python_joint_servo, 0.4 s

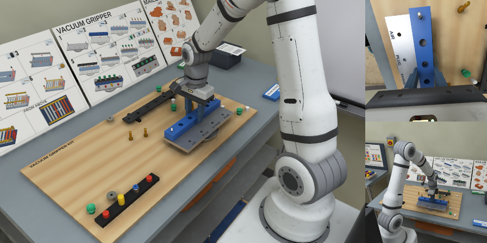R joints 19 19 122 0 39 72, 469 -137 63, 0 0 -100, 100 -1 0, 36. Torso joints 435. Base. Camera -35 549 680, 50 -62 -60, -78 -63 1
arm.servo_j([0.324, 0.340, 2.122, 0.001, 0.680, 1.253])
arm.gripper.move(0.036)
torso.move(0.435)
base.move(0.000, 0.000, 0.000)

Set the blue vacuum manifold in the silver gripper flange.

arm.servo_j([0.325, 0.344, 2.125, 0.000, 0.672, 1.252])
arm.gripper.move(0.000)
